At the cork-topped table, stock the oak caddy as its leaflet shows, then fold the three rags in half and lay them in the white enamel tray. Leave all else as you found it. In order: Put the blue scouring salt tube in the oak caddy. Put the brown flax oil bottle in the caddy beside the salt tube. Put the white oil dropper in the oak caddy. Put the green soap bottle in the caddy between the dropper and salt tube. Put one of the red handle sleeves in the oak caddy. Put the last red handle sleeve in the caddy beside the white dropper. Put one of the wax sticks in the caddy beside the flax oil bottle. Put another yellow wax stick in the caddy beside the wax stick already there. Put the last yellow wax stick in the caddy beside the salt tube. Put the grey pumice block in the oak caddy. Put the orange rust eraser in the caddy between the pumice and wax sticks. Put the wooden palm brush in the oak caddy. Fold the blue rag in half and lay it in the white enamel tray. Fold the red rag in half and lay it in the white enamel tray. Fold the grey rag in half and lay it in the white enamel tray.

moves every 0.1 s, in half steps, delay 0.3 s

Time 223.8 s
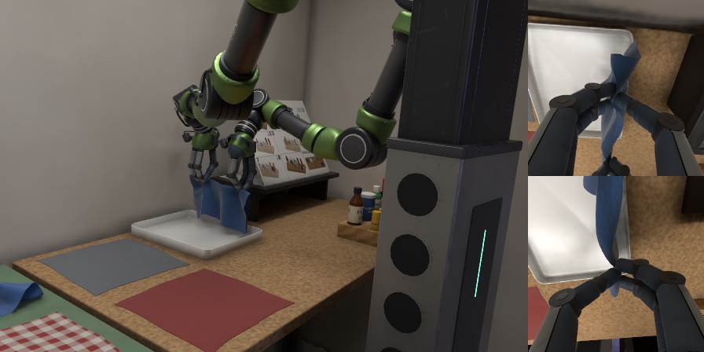C511 R488572569501600502561498579000t500496641i512508644m488508644e563533527 L460571590499600499560502580000t500506643i512493645m488491645e481507496

R483532477510500493500 L483530480509500494500
R483532474511500492500 L483530477510500493500
R485532473511500492500 L483528474511500492500
R485530470511498492500 L483528474511500492500
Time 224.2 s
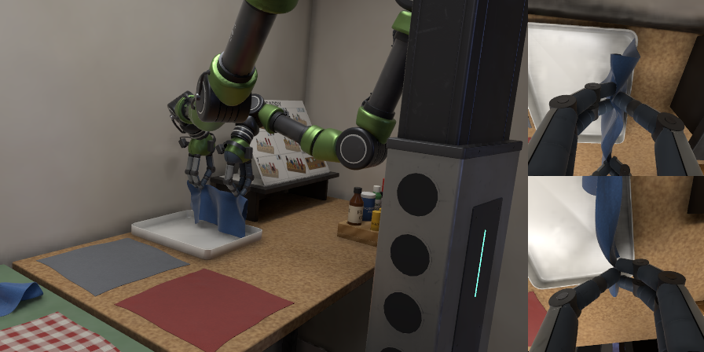C511 R486576567504600504561495579000t500496641i512508644m488508644e562533526 L458576588501600502561498580000t500506643i512493645m488491645e480509493

R485530470511500492500 L482526476511500492500
R483530472511500492500t500512494 L483528474511500492500
R483530472511500492500 L483526474511500492500
R485530470511500492500 L482526473513500490500
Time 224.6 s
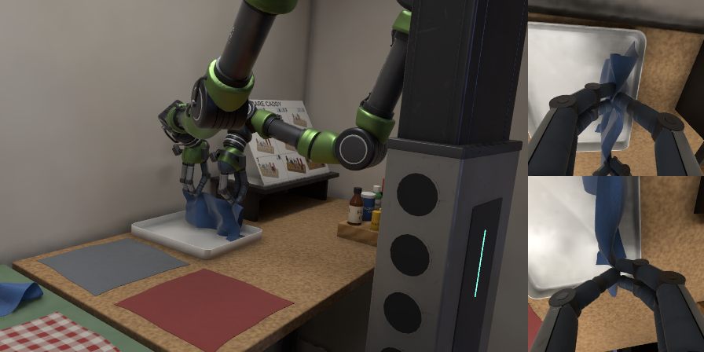C511 R483582563509599511560486579000t500496641i512508644m488508644e561533524 L455582584507599508560489579000t500506643i512493645m488491645e478513489

R485528470511500492500m500489495 L483526472513500490500
R485528467513500490500 L483526472513500490500
R485528467514498492500 L485526470511500492500
R486528466514500492500 L485526470511498492500
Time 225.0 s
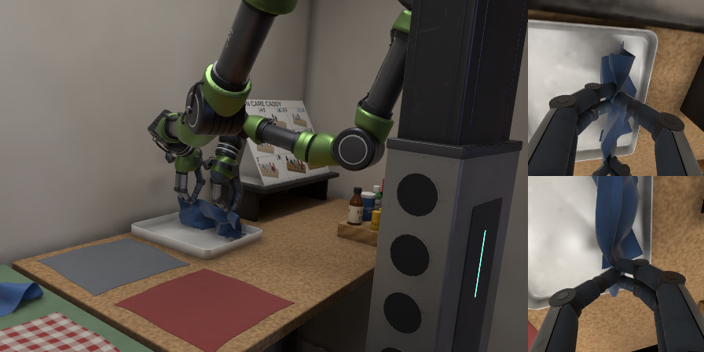C511 R481586559514598516559479578000t500496642i512509644m488508644e560533522 L453586581511598514560482578000t500506643i512493645m488491645e477515484

R486526466511500492500 L485524470511500492500
R489526466511500492500 L486524469513500490500
R489526466511500492500i500488495 L486524469513500490500
R489526466513498490500 L488524467513500490500
